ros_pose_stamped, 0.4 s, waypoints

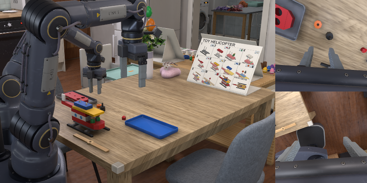R 385 -203 357, 0 0 -100, 0 -100 0, 110. L 517 423 110, 0 0 -100, 55 -83 0, 38. Base. Camera -161 -1186 693, 47 82 -32, 87 -50 0
right_pose: {position: {x: 0.3850, y: -0.2029, z: 0.3567}, orientation: {x: 1.000, y: 0.000, z: -0.001, w: 0.000}}
right_gripper: {position: 0.1100}
left_pose: {position: {x: 0.5167, y: 0.4225, z: 0.1099}, orientation: {x: 0.958, y: 0.287, z: -0.002, w: 0.002}}
left_gripper: {position: 0.0378}
base: {forward: 0.0000, left: 0.0000, turn_left: 0.000}

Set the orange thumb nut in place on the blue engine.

right_pose: {position: {x: 0.3856, y: -0.2026, z: 0.3566}, orientation: {x: 1.000, y: 0.000, z: -0.001, w: 0.000}}
left_pose: {position: {x: 0.5501, y: 0.4613, z: 0.0614}, orientation: {x: 0.868, y: 0.497, z: -0.003, w: -0.001}}
base: {forward: 0.0000, left: -0.0001, turn_left: 0.000}
